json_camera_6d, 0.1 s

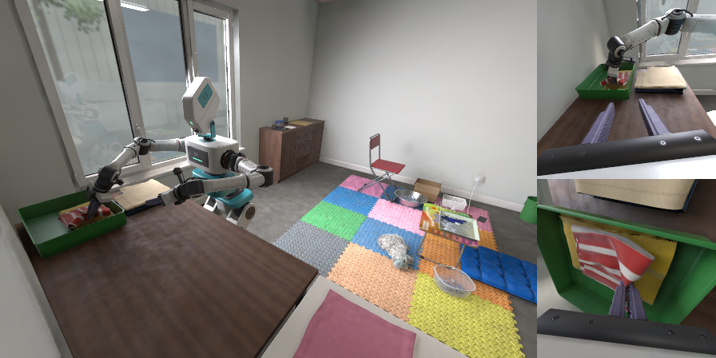R -885 179 1109, -55 78 28, 71 62 -33, 6. L -496 88 983, -84 20 50, 41 -37 84, 55. Base. Camera 1478, 3 -91 -41
{"right": {"position": [-0.885, 0.179, 1.109], "rotation": [0.433, -0.018, 0.901, 0.711, 0.622, -0.329], "gripper": 0.006}, "left": {"position": [-0.496, 0.088, 0.983], "rotation": [-0.355, -0.908, -0.225, 0.408, -0.366, 0.836], "gripper": 0.055}, "base": [0.000, 0.000, 0.000]}

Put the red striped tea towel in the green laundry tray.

{"right": {"position": [-0.882, 0.189, 1.110], "rotation": [0.433, -0.017, 0.901, 0.711, 0.621, -0.330], "gripper": 0.005}, "left": {"position": [-0.496, 0.088, 0.983], "rotation": [-0.354, -0.908, -0.225, 0.408, -0.366, 0.836], "gripper": 0.055}, "base": [0.000, 0.000, 0.000]}
